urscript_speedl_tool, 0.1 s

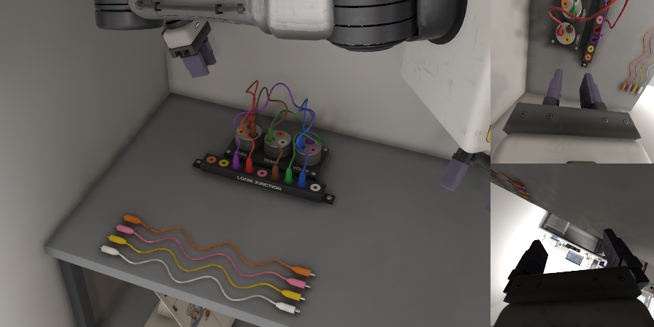R 398 844 864, -48 71 -52, 85 53 -7, 94. L -90 771 1167, 35 93 -10, -30 1 -95, 31. Base. Camera 1827, 0 66 75, 100 0 0

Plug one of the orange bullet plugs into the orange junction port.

speedl(in_tool([0.000, 0.000, 0.000, 0.00, 0.00, 0.00]), a=5) # right
rq_move(0) # right
speedl(in_tool([-0.087, 0.224, 0.053, -0.01, -0.47, 0.01]), a=5) # left
rq_move(171) # left
set_base([0.000, 0.000, 0.00])
